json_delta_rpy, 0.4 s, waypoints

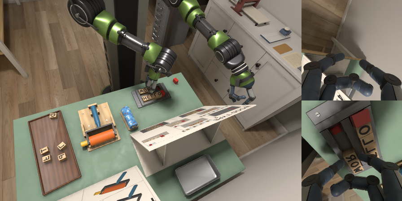R 298 -14 44, 8 -23 -97, 93 -33 15, 7, tips 0 -25 145, 12 21 147, -12 -22 98. L 570 301 146, 48 9 -87, 82 30 48, 8, tips 0 24 146, 12 -23 147, -12 21 97. Base. Camera 726 -272 719, -44 30 -85, 40 91 12

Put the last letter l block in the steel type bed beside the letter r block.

{"right": {"position": {"x": 10.8, "y": -34.3, "z": 36.7}, "rotation": {"roll": 4.3, "pitch": -7.4, "yaw": 10.0}, "thumb": {"thumb_x": 0.0, "thumb_y": 0.1, "thumb_z": 0.3}, "index": {"index_x": 0.0, "index_y": 0.4, "index_z": 0.0}, "middle": {"middle_x": 0.0, "middle_y": 0.1, "middle_z": 0.2}}, "left": {"position": {"x": 0.0, "y": 0.1, "z": 0.0}, "thumb": {"thumb_x": 0.0, "thumb_y": 0.3, "thumb_z": 0.1}, "index": {"index_x": 0.0, "index_y": 0.2, "index_z": -0.1}, "middle": {"middle_x": 0.0, "middle_y": -0.1, "middle_z": 0.0}}}
